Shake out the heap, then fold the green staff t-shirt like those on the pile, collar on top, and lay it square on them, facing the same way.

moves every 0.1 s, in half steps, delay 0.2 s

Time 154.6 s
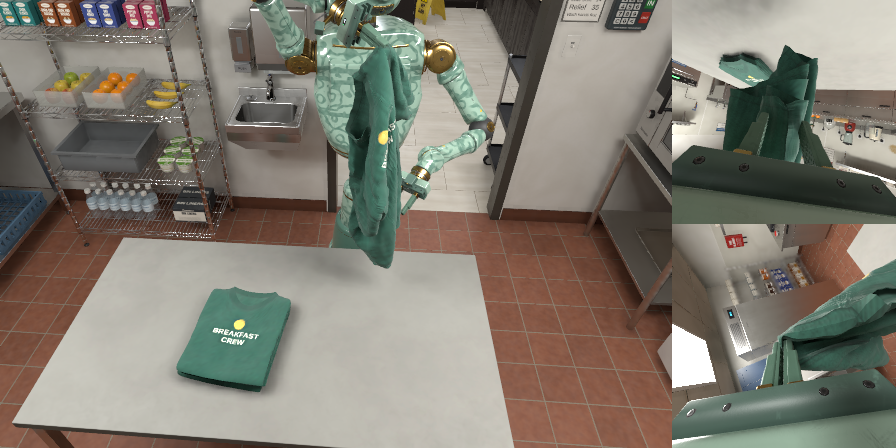C542 R530612530569537438473593525002e444600618 L548755547443547433576500435043e632728632

L498502500
hold
hold
hold
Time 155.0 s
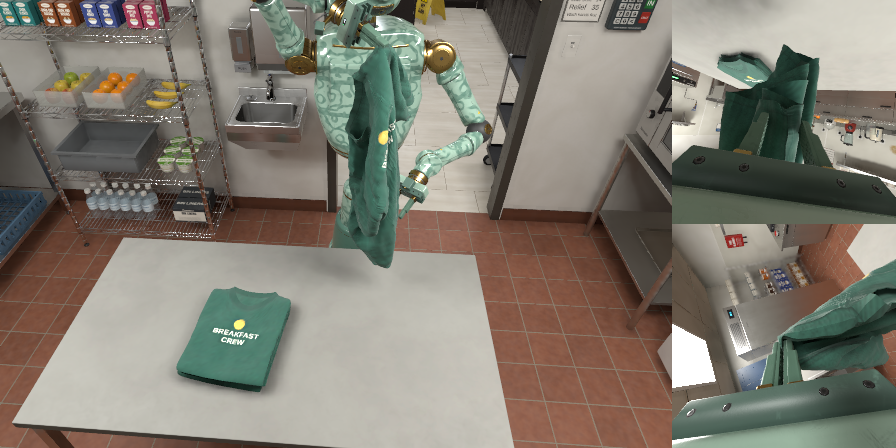C542 R530612530569537438473593525002e444600618 L547756545443547433576500435043e631728632

hold
hold
hold
hold
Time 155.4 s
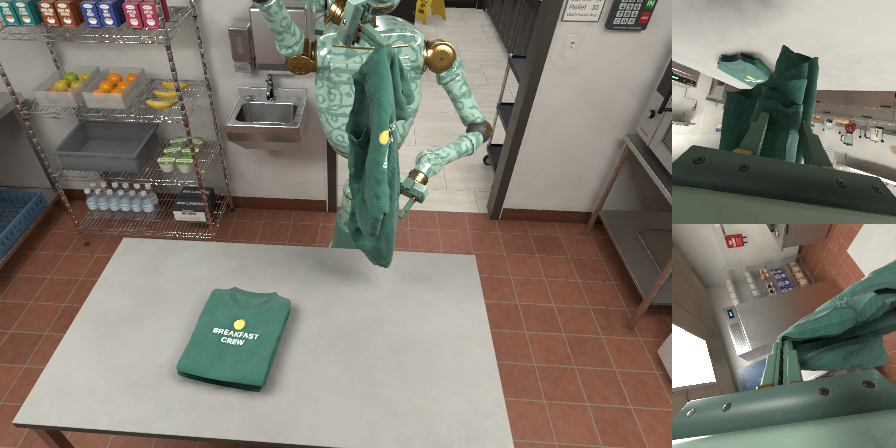C542 R530612530569537438473593525002e444600618 L547756545443547433576500435043e631728632

hold
hold
hold
hold
